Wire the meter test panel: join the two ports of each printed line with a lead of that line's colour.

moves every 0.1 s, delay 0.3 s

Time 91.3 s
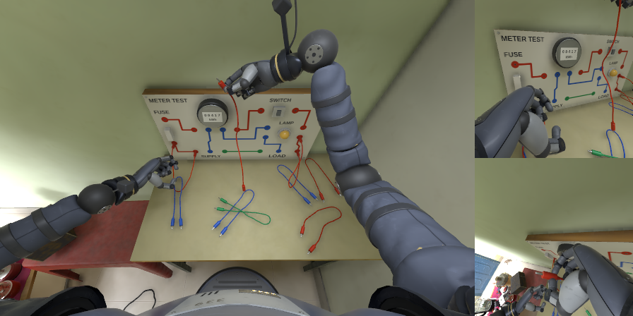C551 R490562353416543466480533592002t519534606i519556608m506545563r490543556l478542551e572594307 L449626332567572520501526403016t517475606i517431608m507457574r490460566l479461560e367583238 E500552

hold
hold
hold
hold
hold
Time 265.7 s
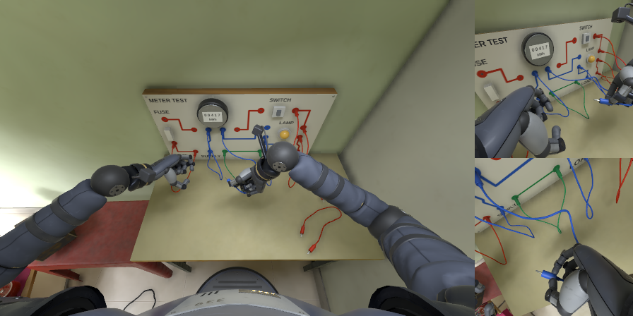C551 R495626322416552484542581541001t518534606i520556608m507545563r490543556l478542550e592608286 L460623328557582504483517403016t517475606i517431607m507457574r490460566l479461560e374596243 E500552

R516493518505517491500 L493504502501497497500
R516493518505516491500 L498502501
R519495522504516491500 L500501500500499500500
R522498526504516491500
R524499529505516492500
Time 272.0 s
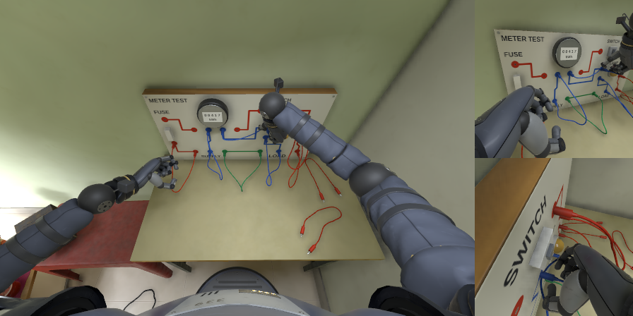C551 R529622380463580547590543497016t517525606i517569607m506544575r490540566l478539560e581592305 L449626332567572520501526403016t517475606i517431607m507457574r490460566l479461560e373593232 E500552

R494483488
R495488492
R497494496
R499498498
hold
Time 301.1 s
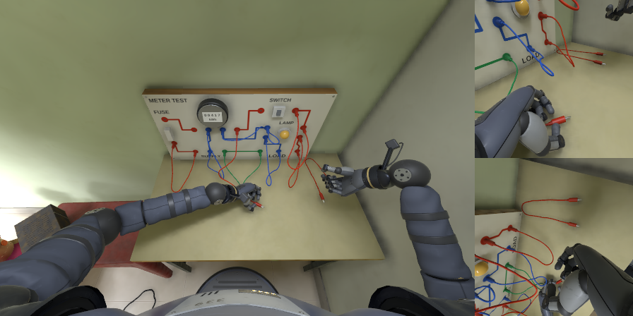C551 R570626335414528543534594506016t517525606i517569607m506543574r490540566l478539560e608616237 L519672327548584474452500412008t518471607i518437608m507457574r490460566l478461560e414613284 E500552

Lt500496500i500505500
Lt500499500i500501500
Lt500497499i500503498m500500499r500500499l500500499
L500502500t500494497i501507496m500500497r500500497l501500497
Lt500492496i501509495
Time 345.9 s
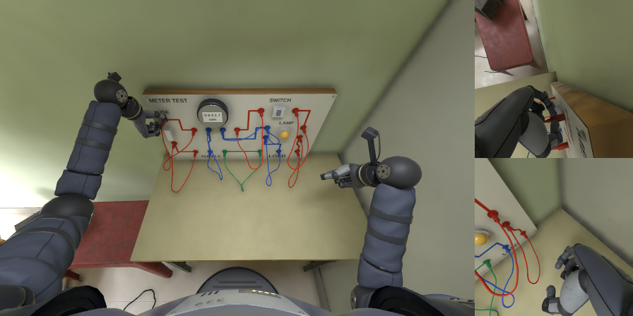C551 R572626333433571523571550550023t516520608i516574609m507543574r490540566l478539560e578631247 L430612380566557550561421509001t518466607i521444609m507455562r490457556l478459550e401601288 E500552

Lt499511500i498486499m500501505r500502503l501502502
Ri500501500 Lt499517503i498480499m500500506r500502506l500502505
Lt498516510i497476512m500500506r500501506l500501504
Lt499517516i498482516m500500505l500500506
Lt500510512m500501504r500500502l501500504
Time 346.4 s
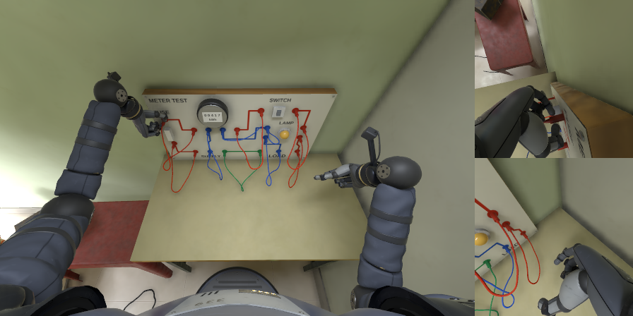C551 R572626332433571523571550550047t515504624i515589624m507543574r490540566l478539560e578631246 L430612380566557550561421509011t517473607i518437608m507455564r490458557l478459551e401601288 E500552

Lm500501504r500500502l501501504
Li500491503r500500502l500500502
Lt500501500i500489501r500500502l500500501
L502505502i499487501
L501504500i499485500
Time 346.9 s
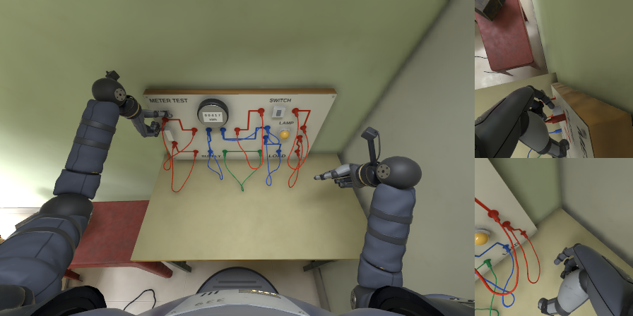C551 R572626333433571523571550551047t515504624i515589624m507543574r490540566l478539560e578631247 L429611381565557550562422508042t515495623i516418623m507456573r490460564l479461558e401601289 E500552

L499503499i499483499
L494501495499500499500i499483498
L490498490i499482498
L487493483i499488498e485498489
L486488477500501500500i500505500
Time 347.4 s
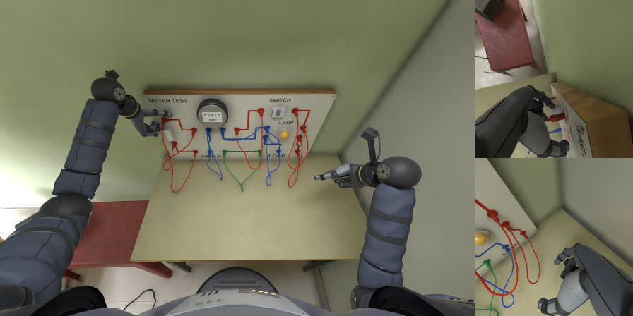C551 R572626333433571523571550551047t515504624i515589624m507543574r490540566l478539560e578631247 L429610380565557550562422508043t515495623i516418625m507456574r490460566l478461559e401600288 E500552

L489488469500504500500i500509500e479498479
L493491462500507500500i501508500e472495472
L497494457500512500500t499500500i500504500e466489466
L502498452500516499500t498500500e466487462
L506499449500518499500e473490462
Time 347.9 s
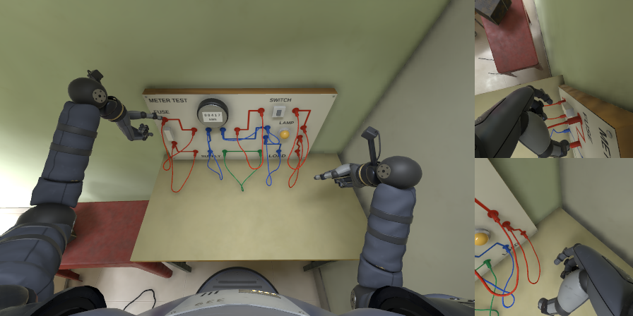C551 R572626332433571523571550551047t515504624i515589624m507543574r490540566l478539560e578631247 L424606369567557549561421508049t515495623i515407624m507456574r490460566l478461559e393600280 E500552

L507500449499519500500t500501500
L508500450499520500500
L508500450500520500500
L507500449500519500500t501500500
L506500449500519499500
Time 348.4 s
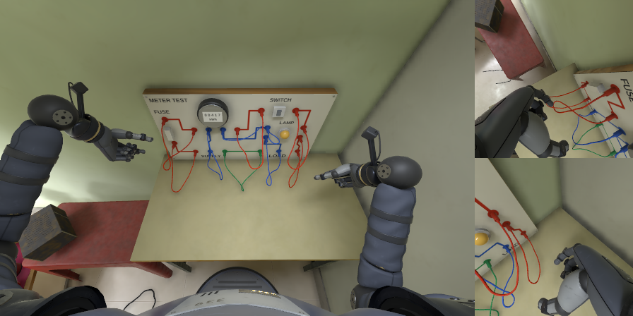C551 R572626333433571523570550551047t515504624i515589624m507543574r490540566l478539560e578631247 L425605343577557529561421491047t514495623i515411624m507456574r490460566l478461559e378595260 E500552

L507500451500519499500e490488464
L507500456499517500500e493490469
L505499467499513500500e499498480
L503500480500508500500
L502500491500504500500
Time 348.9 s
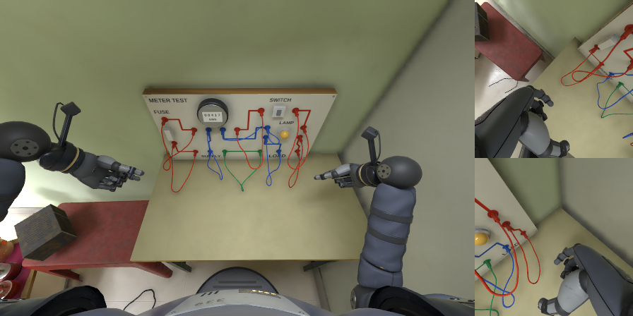C551 R572626333433571523570550551047t515504624i515589624m507543574r490540566l478539560e578631247 L429605317583556503555421472047t515496623i515411624m507456574r490460566l478461559e371591240 E500552

hold
hold
hold
R501499502500501502500
R503498505500501505500
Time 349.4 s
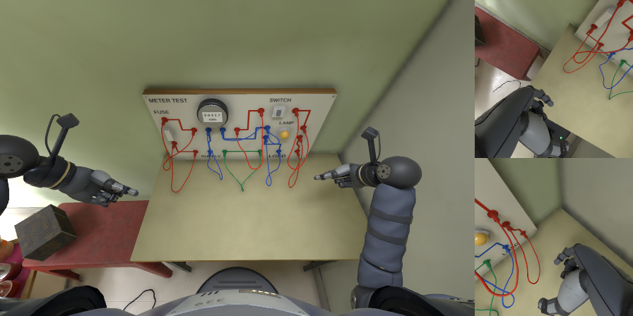C551 R572626332433571523571550550047t515504624i515589624m507543574r490540566l478539560e578631247 L431605304582557489550422463047t515496623i515411624m507456574r490460566l478461559e371591234 E500552

R505496509500502508500e506498508
R507494512500502512500e514495509
R509492515500503514500e516493510
R510492517500504515500e515493510
R510492517500504516500e514493510
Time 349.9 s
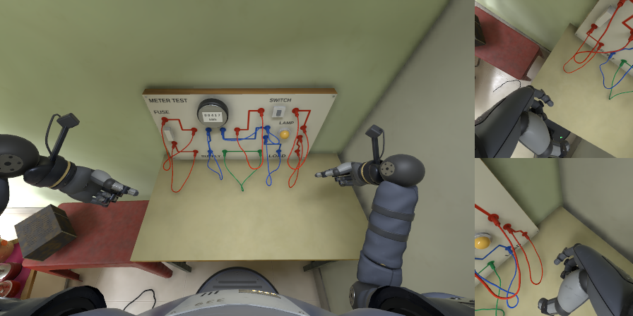C551 R573625335429566524568555549047t515504624i515589624m507543574r490540566l478539560e579631249 L431605304582557489550421463047t515496623i515411624m507456574r490460566l478461559e371591234 E500552

R509492516500504516500e513493509
R509492515500504515500e507495511
R508493514500503513500
R505495510500502510500
R503497506500501506500
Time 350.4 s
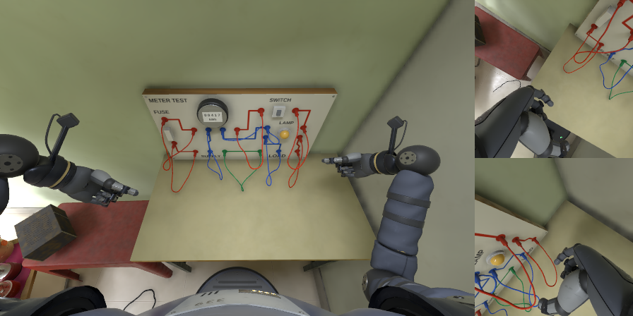C551 R577620344415544529552572545047t515504624i515589624m507543574r490540566l478539560e586627254 L431605304582557489550421463047t515496623i515411624m507456574r490460566l478461559e371591234 E500552

hold
L500500499
R500500500
hold
hold
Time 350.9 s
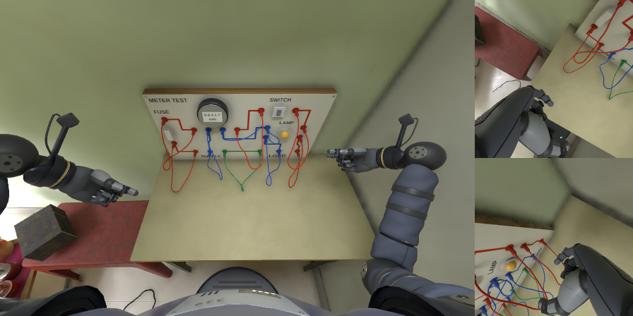C551 R580617349410530531542580543047t515504624i515589624m507543574r490540566l478539560e586626259 L431604304582557489550421463047t515496623i515411624m507456574r490460566l478461559e371591234 E500552

hold
hold
hold
hold
hold
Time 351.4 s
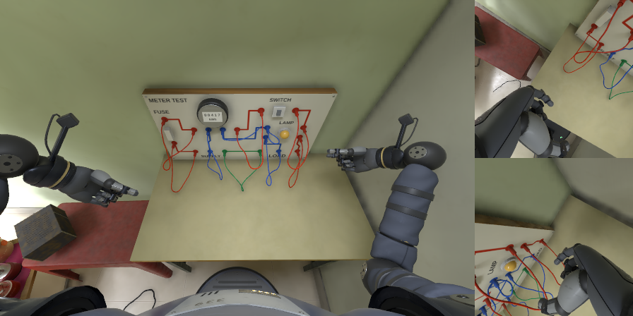C551 R580617349410530531542580543047t515504624i515589624m507543574r490540566l478539560e586626259 L431604304582557489550421463047t515496623i515411624m507456574r490460566l478461559e371591234 E500552

hold
hold
hold
hold
hold
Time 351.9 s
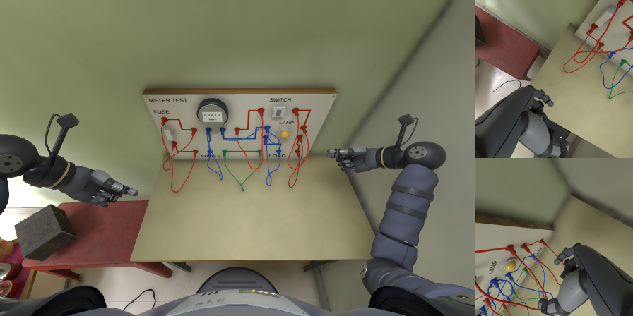C551 R580617349410530531542580543047t515504624i515589624m507543574r490540566l478539560e586626259 L431604304582557489550421463047t515496623i515411624m507456574r490460566l478461559e371591234 E500552

done
